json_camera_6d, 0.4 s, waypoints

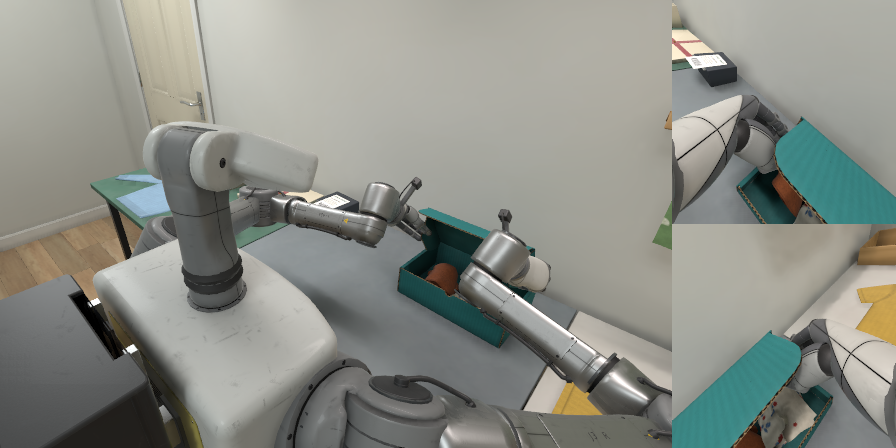R 410 108 894, 2 18 98, 95 30 -7, 11, tips 18 45 133, 25 79 137, 6 66 136, -11 60 131. L 241 18 1042, 75 56 35, 20 31 -93, 10, tips 17 -41 133, 24 -71 137, 6 -64 137, -11 -55 132. Base. Camera 724, 1 -86 -51
{"right": {"position": [0.410, 0.108, 0.894], "rotation": [0.308, -0.938, 0.163, 0.951, 0.300, -0.071], "gripper": 0.011, "thumb": [0.018, 0.045, 0.133], "index": [0.025, 0.079, 0.137], "middle": [0.006, 0.066, 0.136], "ring": [-0.011, 0.060, 0.131]}, "left": {"position": [0.241, 0.018, 1.042], "rotation": [0.632, -0.765, -0.122, 0.195, 0.310, -0.931], "gripper": 0.010, "thumb": [0.017, -0.041, 0.133], "index": [0.024, -0.071, 0.137], "middle": [0.006, -0.064, 0.137], "ring": [-0.011, -0.055, 0.132]}, "base": [0.000, 0.000, 0.000]}

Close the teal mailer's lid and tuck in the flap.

{"right": {"position": [0.391, 0.148, 0.902], "rotation": [0.178, -0.981, 0.077, 0.984, 0.174, -0.045], "gripper": 0.000, "thumb": [0.019, 0.062, 0.127], "index": [0.023, 0.056, 0.132], "middle": [0.006, 0.059, 0.133], "ring": [-0.011, 0.060, 0.131]}, "left": {"position": [0.228, 0.062, 1.046], "rotation": [0.577, -0.772, -0.266, 0.115, 0.400, -0.909], "gripper": 0.000, "thumb": [0.018, -0.057, 0.127], "index": [0.023, -0.052, 0.131], "middle": [0.006, -0.052, 0.132], "ring": [-0.011, -0.056, 0.132]}, "base": [0.000, 0.000, 0.000]}
